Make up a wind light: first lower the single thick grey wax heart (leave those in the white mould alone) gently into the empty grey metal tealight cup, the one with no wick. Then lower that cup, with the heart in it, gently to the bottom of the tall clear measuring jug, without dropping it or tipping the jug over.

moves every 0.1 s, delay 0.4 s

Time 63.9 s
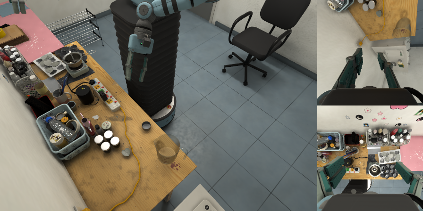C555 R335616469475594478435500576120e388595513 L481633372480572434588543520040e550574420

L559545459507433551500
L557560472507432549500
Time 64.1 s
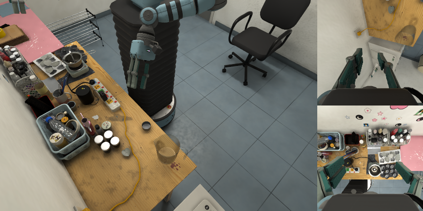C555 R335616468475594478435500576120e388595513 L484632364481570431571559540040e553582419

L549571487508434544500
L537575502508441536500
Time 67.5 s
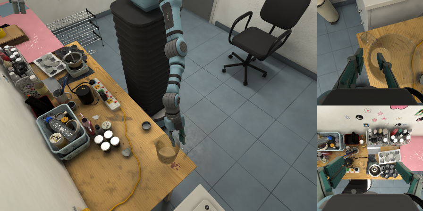C555 R335616468475594478435500576120e388595513 L527715343517588457409497459036e524640422

hold
hold
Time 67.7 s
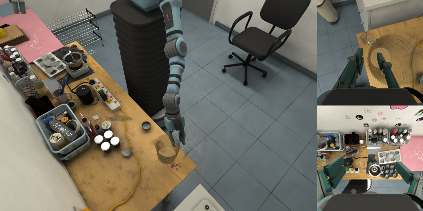C555 R335616468475594478435500576120e388595513 L527715343517588457409497459036e523640422

hold
hold
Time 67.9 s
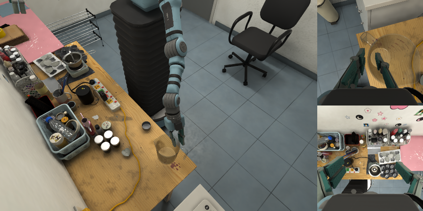C555 R335616468475594478435500576120e388595513 L527715343517588457409497459019e523639422

hold
L500499507
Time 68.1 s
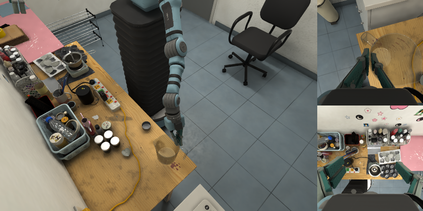C555 R335616468475594478435500576120e388595513 L527715343517588457409497459005e523639422

L500499514
L500499518
L501499519
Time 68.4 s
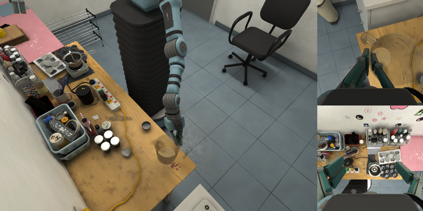C555 R335616468475594478435500576120e388595513 L527715343517588457409497459004e523639422

L500500518
L500500516
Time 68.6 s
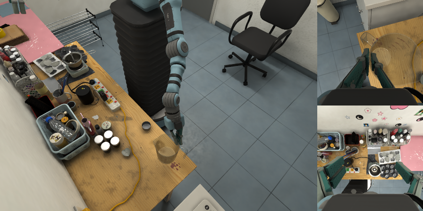C555 R335616468475594479435500576120e388595513 L527715344518588457409498458004e525641424

L500500510
hold
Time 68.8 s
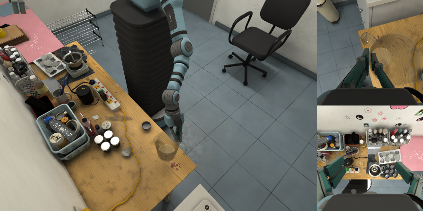C555 R335616468475594479435500576120e388594513 L527715348518588456409498459004e531643427

hold
hold
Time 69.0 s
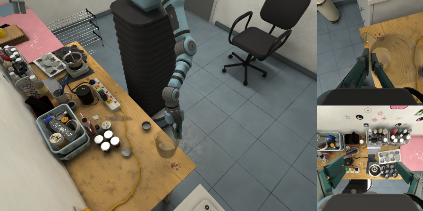C555 R335615468475594479435500576120e388594513 L527715352518588456409498459004e536644430

L500499501499500500540
L500499501499500500540
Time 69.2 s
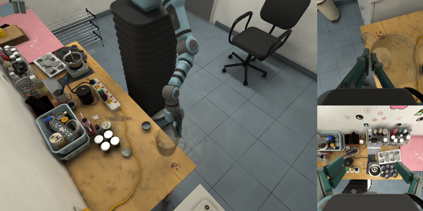C555 R335615468475594478435500576120e388595513 L527715354517588457409498459004e538644431

L500499500500500500540
L500500500500500500537
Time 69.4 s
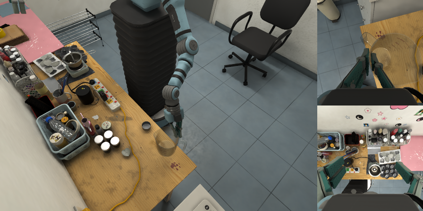C555 R335616468475594479435500576120e388595513 L527715354517589457409498459004e538644431

hold
hold
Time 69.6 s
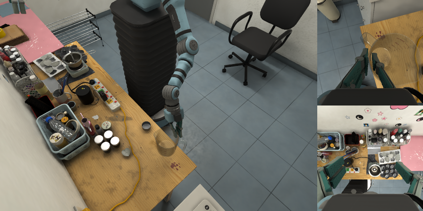C555 R335616468475594479435500576120e388595513 L527715354517588456409497459016e538644431

L500493500
L500482500
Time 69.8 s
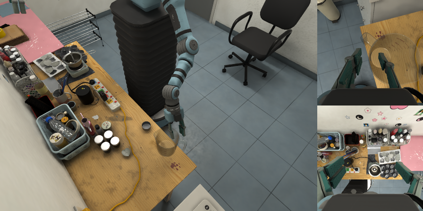C555 R335615468474594478435500576120e388595513 L527715354517588456409497459055e538644431

L500470500
L500461500
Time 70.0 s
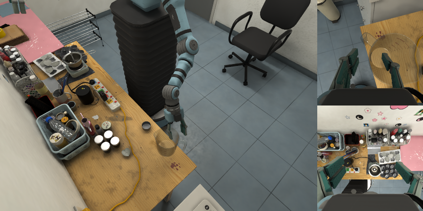C555 R335616468475594478435500576120e388595513 L527715354517588456409497459062e538644432

L498455500
L496451499501501500500
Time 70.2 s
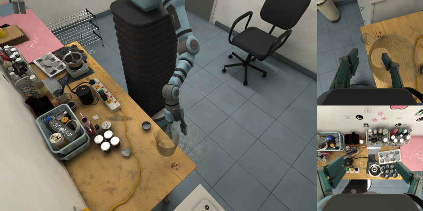C555 R335616468475594479435500576120e388595513 L527714354517588456409497459062e539644431

L495449498501502500500
L494448498501502499500
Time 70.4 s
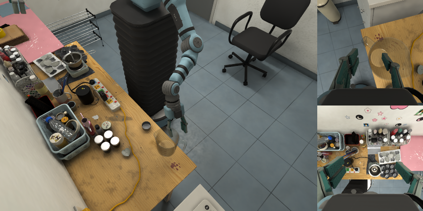C555 R335616468475594479435500576120e388595513 L527708354517588456409497459062e543641431

L489451498501503499500
L481454497501505499500
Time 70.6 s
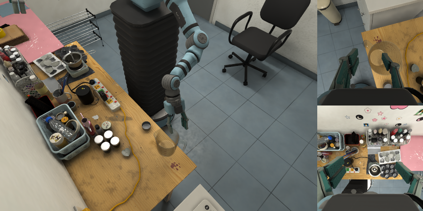C555 R335616468475594479435500576120e388595513 L526696354517588455409497459062e548635429

L471465494501507499500
L460482492501508498500
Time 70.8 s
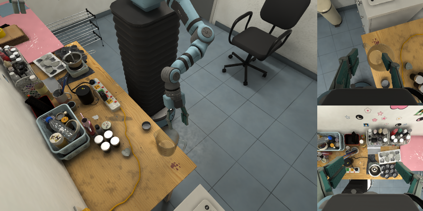C555 R335616468475594479435500576120e388595513 L525685353517588455408497460062e552627426

L450494490500509498500
L446499490499510498500
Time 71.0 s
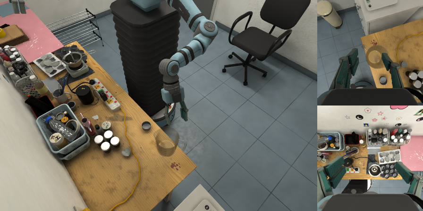C555 R335615468474594479435500576120e388595513 L522675353516588455407498463062e553620424

L446500491499510497500
L446499492499510497500
